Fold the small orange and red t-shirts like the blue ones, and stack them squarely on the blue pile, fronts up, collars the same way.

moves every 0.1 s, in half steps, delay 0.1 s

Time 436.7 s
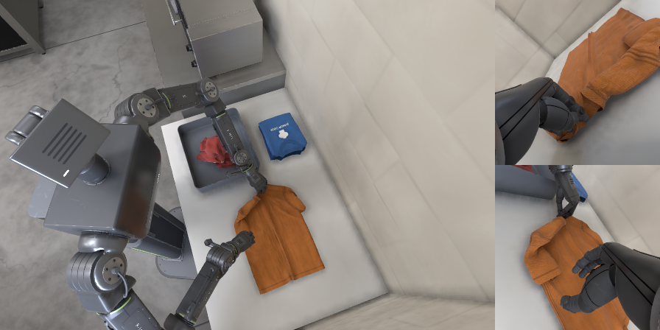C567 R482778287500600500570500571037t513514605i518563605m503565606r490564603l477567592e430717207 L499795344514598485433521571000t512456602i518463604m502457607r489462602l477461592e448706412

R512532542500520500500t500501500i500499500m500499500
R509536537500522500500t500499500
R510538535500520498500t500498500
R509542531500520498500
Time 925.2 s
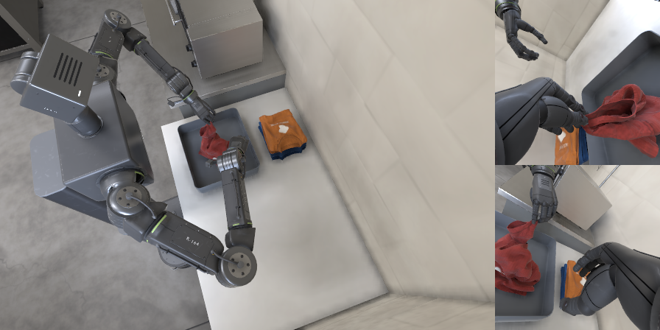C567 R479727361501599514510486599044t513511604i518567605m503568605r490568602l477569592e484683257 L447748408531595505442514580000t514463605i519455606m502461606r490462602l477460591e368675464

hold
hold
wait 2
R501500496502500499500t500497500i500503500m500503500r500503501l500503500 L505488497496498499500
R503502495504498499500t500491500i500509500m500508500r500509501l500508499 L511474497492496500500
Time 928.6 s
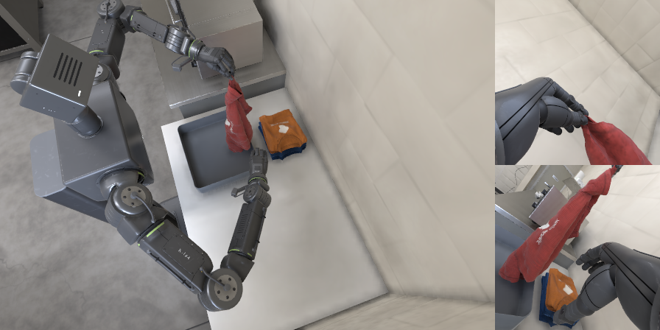C567 R497735352501588547502453588075t512496604i518583605m503583605r490583603l477583588e475684244 L478673404562572470435569531000t514462605i519455606m502461606r490462602l477460591e374664466

R517508490511498498500 L522424495493494486500
R515508489510498500500 L520424495493494486500e531486501
R515508489510498500500 L520424495495494486500e533486502
R515506489510498500500 L520424495496494484500
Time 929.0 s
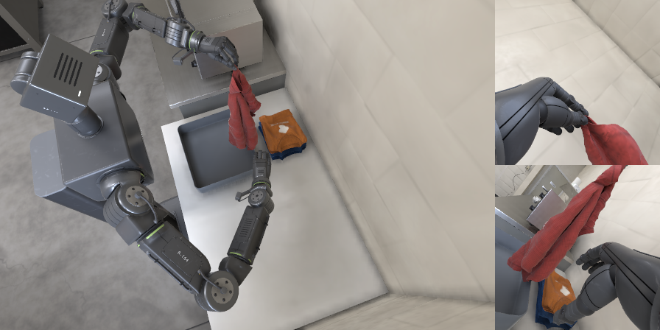C567 R500736350500586551501449586075t512496604i518583605m503583605r490583603l477583588e472689244 L482661403568567470439575527000t514462605i519455606m502461606r490462602l477460591e378664466

R515506489509498498500 L518424494496494484500
R515506489509500498500 L518426494493494486500
R513506491509500498500e491514504 L516436494495494488500
R510506492 L512448495494496490500
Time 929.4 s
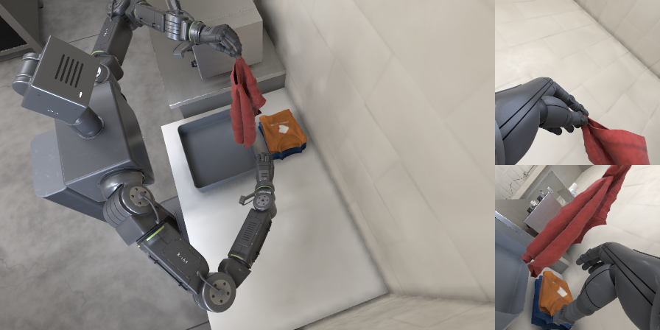C567 R503737349500583556500444583075t512496604i518583605m503583605r490583603l477583588e469694243 L486648402574560470444580522000t514462605i519455606m502461606r490462602l477460591e384661465

R505504495504498499500 L505466495
L500482498499498496500
hold
hold
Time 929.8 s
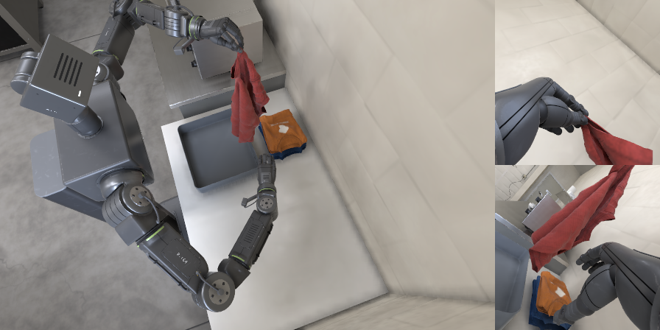C567 R504738348500582558499442582075t512496604i518583605m503583605r490583603l477583588e469695244 L487644402576558471446582521000t514462605i519455606m502461606r490462602l477460591e386661465

hold
hold
hold
hold
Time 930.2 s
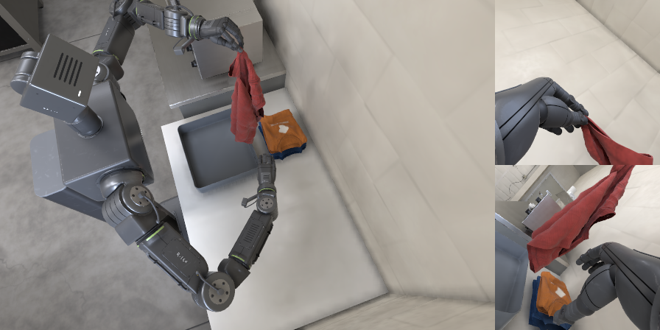C567 R504738348500582558499442582075t512496604i518583605m503583605r490583603l477583588e469695244 L487644402576558471446582521000t514462605i519455606m502461606r490462602l477460591e386661465

hold
hold
hold
hold
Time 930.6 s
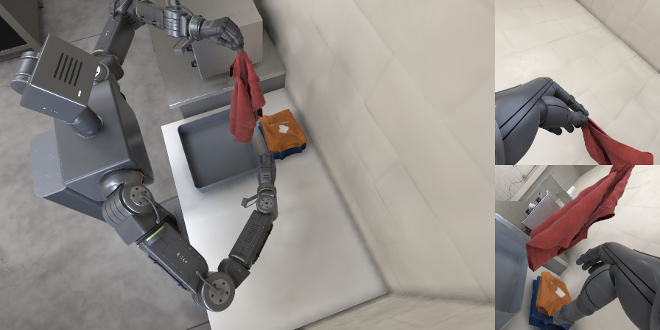C567 R504738348500582558499442582075t512496604i518583605m503583605r490583603l477583588e469695244 L487644402576558471446582521000t514462605i519455606m502461606r490462602l477460591e386661465

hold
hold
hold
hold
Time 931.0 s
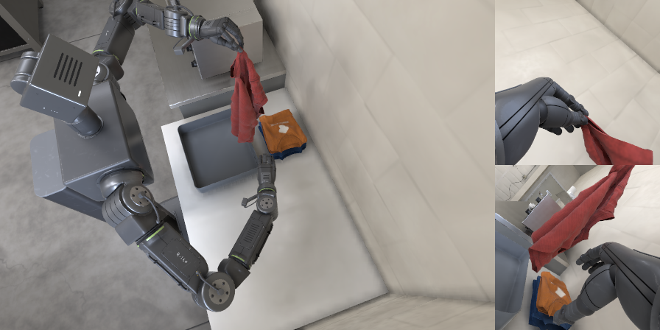C567 R504738348500582558499442582075t512496604i518583605m503583605r490583603l477583588e469695244 L487644402576558471446582521000t514462605i519455606m502461606r490462602l477460591e386661465

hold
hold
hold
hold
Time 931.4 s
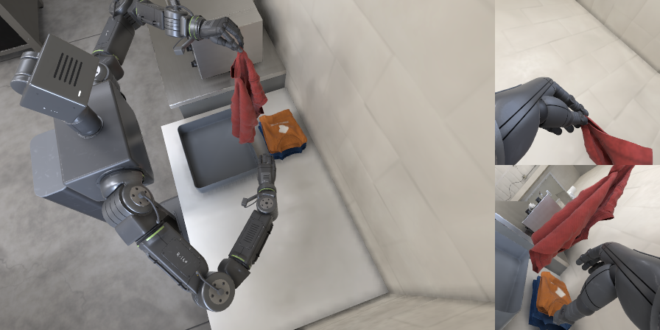C567 R504738348500582558499442582075t512496604i518583605m503583605r490583603l477583588e469695244 L487644402576558471446582521000t514462605i519455606m502461606r490462602l477460591e386661465

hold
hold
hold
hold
